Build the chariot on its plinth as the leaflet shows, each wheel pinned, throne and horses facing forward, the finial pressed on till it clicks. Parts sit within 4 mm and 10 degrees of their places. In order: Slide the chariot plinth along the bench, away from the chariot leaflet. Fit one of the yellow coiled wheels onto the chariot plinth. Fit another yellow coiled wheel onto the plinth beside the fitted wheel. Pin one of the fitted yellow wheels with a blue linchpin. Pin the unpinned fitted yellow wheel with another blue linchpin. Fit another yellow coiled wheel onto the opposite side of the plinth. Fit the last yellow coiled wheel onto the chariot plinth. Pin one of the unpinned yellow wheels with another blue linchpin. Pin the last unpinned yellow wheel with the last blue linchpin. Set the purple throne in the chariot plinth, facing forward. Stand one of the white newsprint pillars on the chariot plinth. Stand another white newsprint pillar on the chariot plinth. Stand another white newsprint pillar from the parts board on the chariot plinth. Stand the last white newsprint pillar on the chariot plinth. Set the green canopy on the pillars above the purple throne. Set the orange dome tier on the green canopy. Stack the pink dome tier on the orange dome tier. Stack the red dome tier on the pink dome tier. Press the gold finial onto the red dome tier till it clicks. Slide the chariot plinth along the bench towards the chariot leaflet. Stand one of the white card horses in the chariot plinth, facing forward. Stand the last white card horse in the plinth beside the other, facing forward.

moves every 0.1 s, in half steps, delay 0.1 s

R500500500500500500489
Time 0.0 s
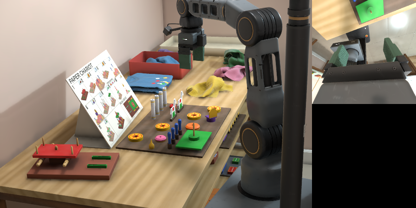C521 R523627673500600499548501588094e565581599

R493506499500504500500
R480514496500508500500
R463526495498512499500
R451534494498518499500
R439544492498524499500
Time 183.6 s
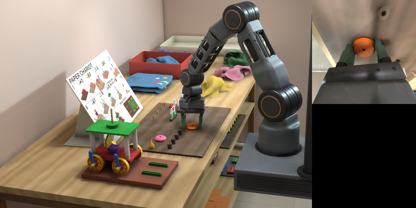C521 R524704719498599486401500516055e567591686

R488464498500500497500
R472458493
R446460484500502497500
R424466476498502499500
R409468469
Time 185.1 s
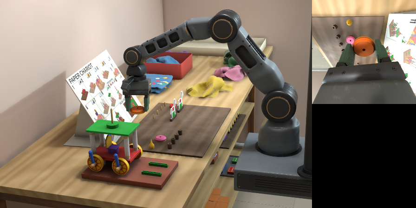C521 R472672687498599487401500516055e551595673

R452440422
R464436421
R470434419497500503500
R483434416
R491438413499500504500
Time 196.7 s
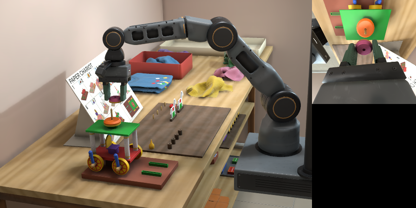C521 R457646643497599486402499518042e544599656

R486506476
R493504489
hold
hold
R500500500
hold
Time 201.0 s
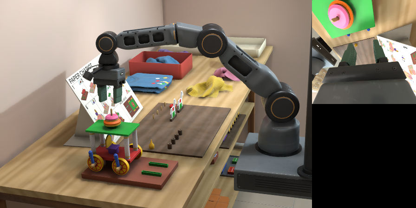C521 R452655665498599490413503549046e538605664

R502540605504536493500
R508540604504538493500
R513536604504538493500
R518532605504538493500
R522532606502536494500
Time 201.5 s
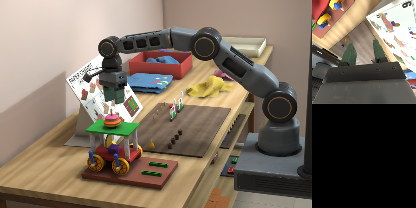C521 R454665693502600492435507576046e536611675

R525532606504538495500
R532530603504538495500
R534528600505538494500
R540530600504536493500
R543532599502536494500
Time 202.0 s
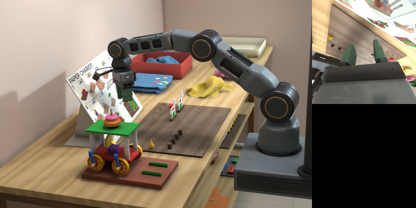C521 R463673721505600494465507594046e537615688

R547530598502538494500
R552530594504538495500
R556532592504536493500
R560530591504536493500
R563530587502536494500
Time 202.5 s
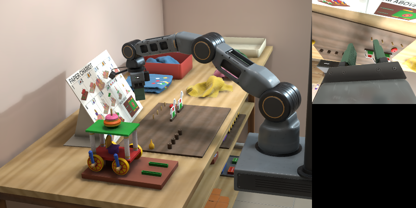C521 R477682746509599494500506600046e540620700

R567530583504536495500
R571530581502536494500
R573530578504536493500
R573528572502534494500
R566526562502530494500
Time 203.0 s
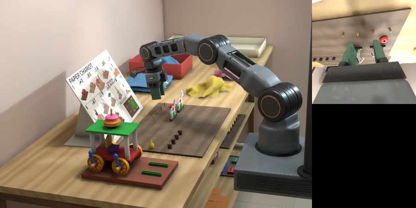C521 R495690768512599493532503595046e547625711

R556520551504526495500
R546516538503520497500
R532510524501514498500
R519508515501510498500
hold
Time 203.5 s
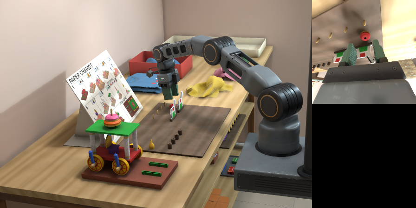C521 R506694777513599492548500588046e551627716

R502500501
hold
R500500500
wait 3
R498514499
R498528499498500499500
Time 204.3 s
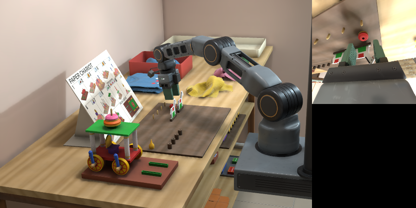C521 R506694777514599493549500587046e551628716

R498538499
R500540500
R500534500
R500526500
R500512500
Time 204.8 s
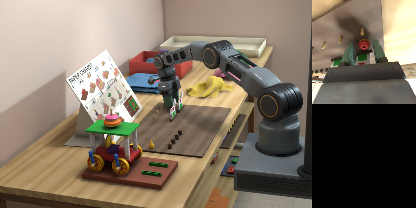C521 R506703777514599492549500587046e550632717

hold
hold
R500500500500500500480
hold
hold
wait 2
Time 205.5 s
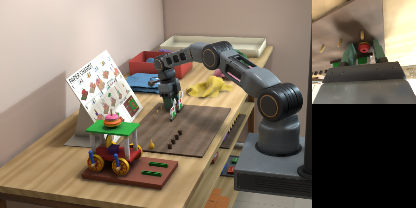C521 R506705777514599492549500587038e550632717

hold
hold
hold
R500488500500500500496
R498474499
R490458497502502501500
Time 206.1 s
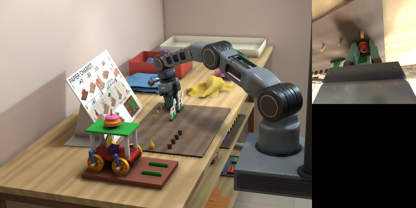C521 R506702777514599492549500587029e550631717

R478450489503506503500
R460452470504508501500
R442458450504510501500
R429466435503510500500
R426470426500510500500
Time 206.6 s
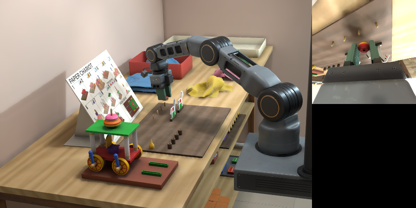C521 R494690768513599494555498583029e546626710

R425474421499510502500
R428476418500510503500
R432476416500510503500
R434474413499510502500
R438472411499510502500
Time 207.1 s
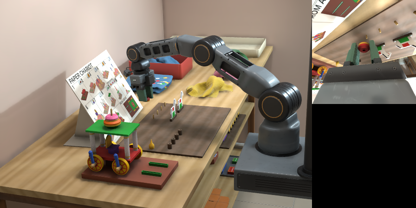C521 R476684745511599493563498578029e539623700

R442470409499512502500
R449468407499512502500
R453466405499510502500
R456466402499510502500
R459464402499512502500
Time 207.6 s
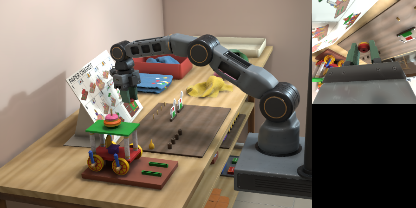C521 R462675720509599492570499571029e535619688

R463464403500512500500
R469462402500510500500
R473462400499510502500
R477462399499510502500
R481458397499510502500
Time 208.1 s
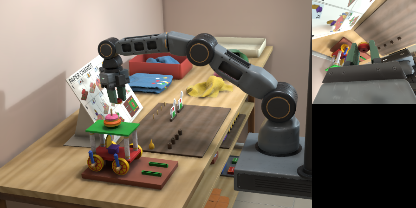C521 R454665693508599491577500564029e533615676

R485458398497510500500
R491454400496510502500
R496454401497510500500
R501454400497510500500
R505456399497508500500
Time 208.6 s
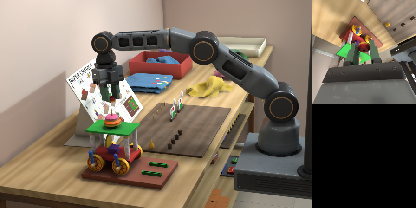C521 R452653666506599489583501556029e534610665

R510460402498508499500
R511470411498508499500
R508486424497508497500
R506496435497506497500
R504504454498504496500
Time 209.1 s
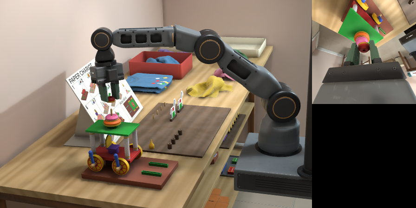C521 R455647644507599487586501550029e536608656

R503508471
R500506487
hold
hold
hold
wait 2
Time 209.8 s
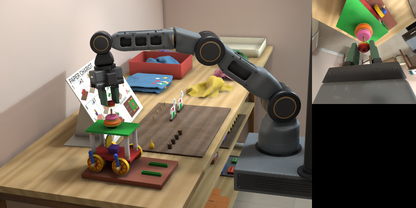C521 R455648640508599486587500550029e535608654

hold
R501506498
R503514500
R503514500
R500512500
R500510500
R500512500
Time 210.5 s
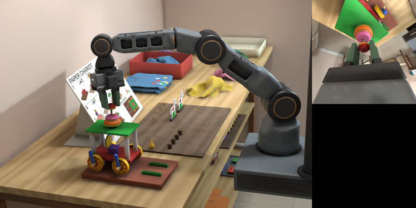C521 R455651640508599486587500550029e536608654

R500514500
R500518500
R500522500
R502520501
hold
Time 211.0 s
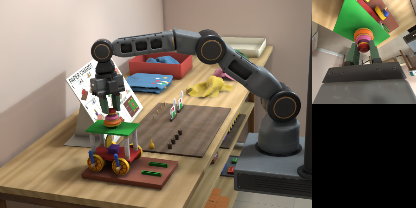C521 R456655640508599487587500550029e536607654

hold
R500500500
hold
hold
R500500500500500500510
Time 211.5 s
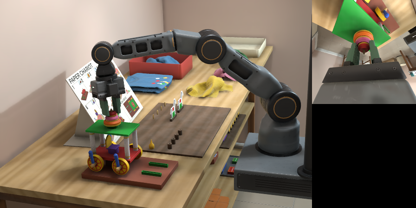C521 R456656640508599487587500550029e536607654

hold
hold
hold
hold
hold
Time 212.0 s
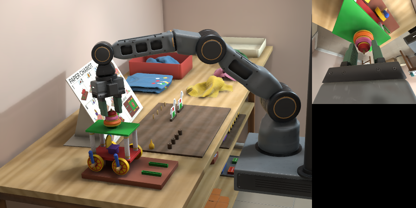C521 R456656640508599487587500550039e536607654

hold
hold
R500482500
R499466502
R501456508501502506500
R505460519504504511497
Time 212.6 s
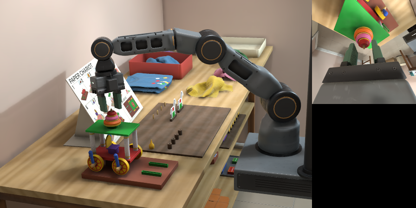C521 R455651640506599487587501549039e537607654

R518476551509506515500
R532504578513506516500
R541540583514504511500
R545568568513502506500
R548584555512502502500
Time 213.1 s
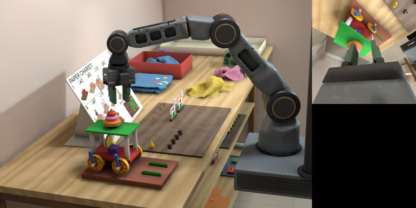C521 R463655657495600497589506546036e550594659

R552586550512500502500
R557584547510498500500
R560584544509496502500
R555582543509496502500
R547578541510496500500
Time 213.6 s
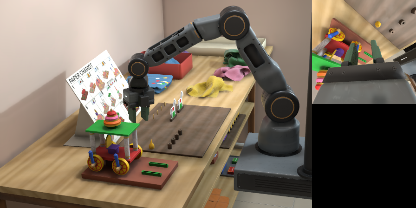C521 R478678670493600505588504548036e558590662

R532568534508496499500
R521558528508496499500
R513542519506496499500
R508528512504498501500
R505514507
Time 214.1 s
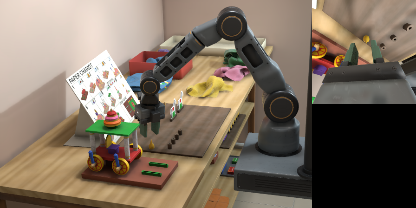C521 R483692677493599511586501551036e555591664

R503506503501500498500
R500500500
hold
hold
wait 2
R500514503
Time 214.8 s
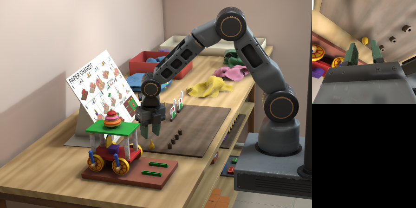C521 R484692677493599512586500551036e555592664

R500530503
R502542501
R500542500
R500536500
R500526500
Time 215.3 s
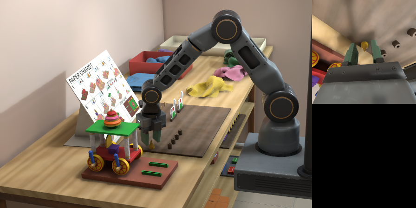C521 R484701677493599512586500551036e550595664

R500514500
hold
hold
R503500500500500500464
hold
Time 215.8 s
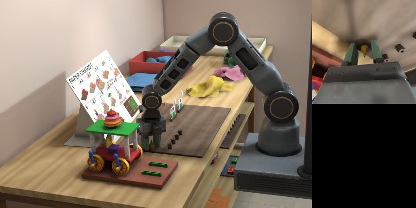C521 R484704677493599512586500551036e549596664

R500500500
hold
hold
hold
hold
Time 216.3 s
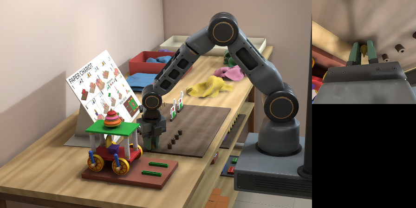C521 R484704677493599512586500551019e549596664

hold
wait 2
R500488500
R500476500
R500460497
R495448493500502500500
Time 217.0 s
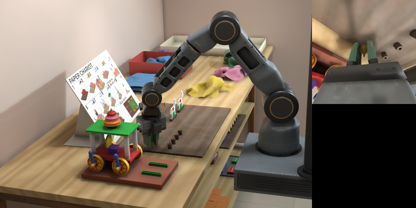C521 R484699677493599512586500551019e552594664

R490434481
R481426466501502498500
R473422454
R467418452501500498500
R468414451
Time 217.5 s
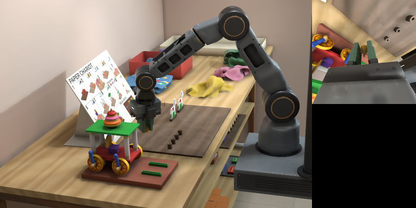C521 R478680668494599513587499550019e557590660

R469412449
R469414449500500503500
R469416449499500504500
R465418448498500506500
R459424446
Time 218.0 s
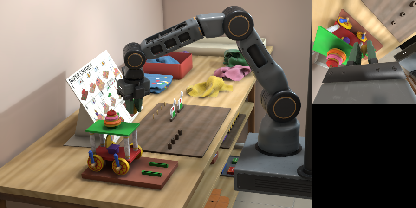C521 R470656654492599513587501550019e558590656

R451438447499500502500
R447456451
R449478461498500499500
R456494472500502497500
R468504482
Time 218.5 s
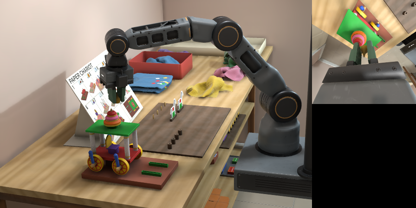C521 R458646642492599512587501549019e545599651

R480506489501500498500
R491502495
hold
hold
hold
hold
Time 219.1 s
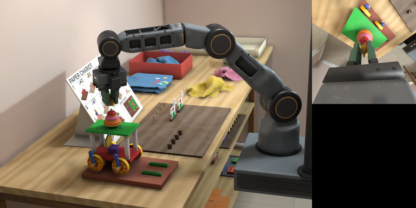C521 R455647641493599512587500549019e542602650

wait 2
R499508502498500499500
R499514502
R499516502
R500512500
R500510500
R500508500
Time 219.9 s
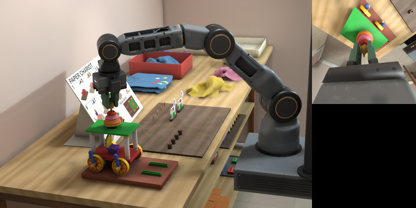C521 R455650641494599512587500549019e542602650

R500510500
R500510500
R500508500
hold
hold
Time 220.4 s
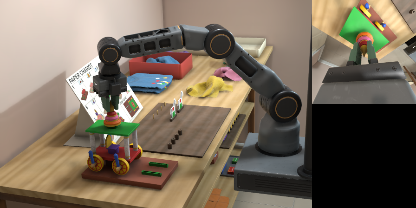C521 R455652641493599512587500549019e542602650

hold
hold
hold
hold
hold
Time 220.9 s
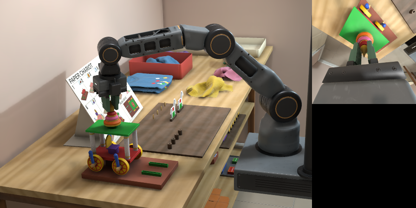C521 R455652641493599512587500549019e542602650

hold
hold
R500506500
R500512500
R500516500
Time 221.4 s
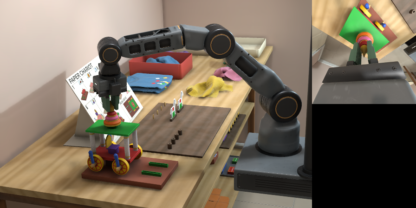C521 R455652641493599512587500550019e542602650

R500522500
R500526500
R500528500
R500530500
hold
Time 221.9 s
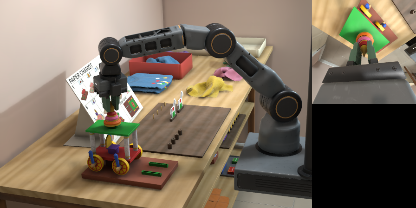C521 R455652641492599512587501550019e542601650

hold
hold
hold
hold
hold
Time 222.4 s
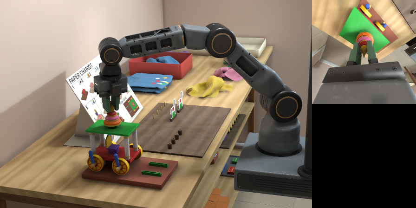C521 R455652641492599512587501549019e542601650

R500524500
R499518502
R499512502
R500506500
R500502500
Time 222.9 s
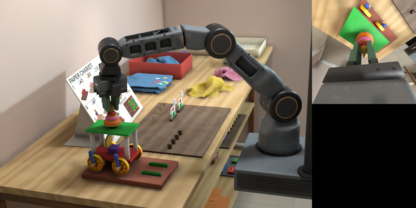C521 R455652641493599512587500550019e542602650

R500498500
R500496500
hold
hold
hold
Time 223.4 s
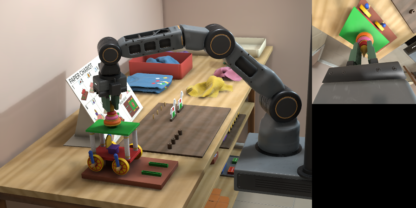C521 R455652641494599512587500549019e542602650

hold
hold
hold
R500502500
hold
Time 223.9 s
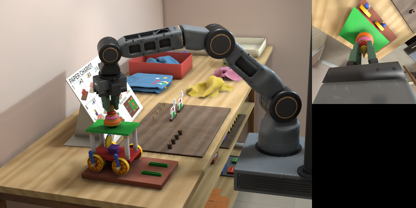C521 R455652641494599512587500549019e542602650

R500502500
hold
hold
R500500500500500500511
hold
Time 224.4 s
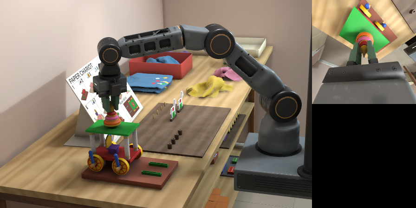C521 R455652641493599512587500549019e542602650

hold
hold
hold
hold
hold
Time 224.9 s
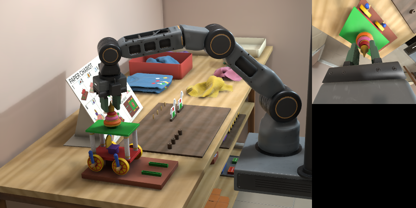C521 R455652641493599512587500549030e542602650

hold
R500486500
R500470500
R500458500500498500500
R503460500502494501540
